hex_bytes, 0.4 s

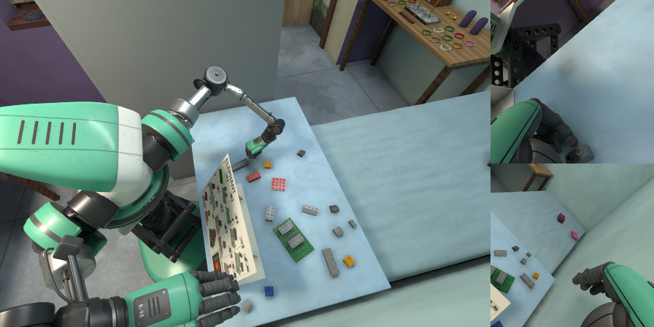R -91 439 12, 19 98 -3, 91 -16 38, 96, tips 15 -12 123, 21 106 124, 4 106 125, -13 107 122, -28 104 102. L 18 954 653, -1 100 0, 98 1 21, 17, tips 15 -23 124, 15 -66 126, 6 -44 74, -10 -40 66, -21 -39 60. Base. Camera 1697, -2 85 53, 100 3 0

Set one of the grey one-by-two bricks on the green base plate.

8008008008008008000008008008008008008008008008008008008008008008007FD80581C800800800EFA8027C080180F868802800800800800800800800800800800800800
